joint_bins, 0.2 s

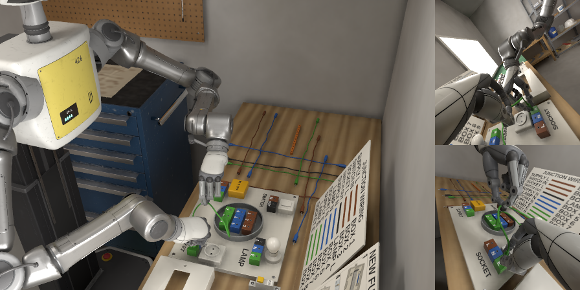R joints 23 46 -47 120 47 -53 29, 520 -108 54, -16 28 -94, 80 60 4, 0, tips 17 39 134, 18 59 135, 7 49 68, -11 46 60. L joints 42 40 -58 118 60 -42 -4, 536 -36 139, 7 -33 -94, -20 92 -34, 0, tips 19 -46 123, 22 -58 124, 7 -49 68, -11 -47 60. Torso joints 795. Base. Camera 912 -895 966, -30 77 -56, 94 35 -3

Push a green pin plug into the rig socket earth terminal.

127 127 127 125 128 130 126 0 128 128 128 128 128 127 128 128 128 128 128 128 128 128 128 128 128 128 128 0 128 128 128 128 128 128 128 128 128 128 128 128 128 128 128 128
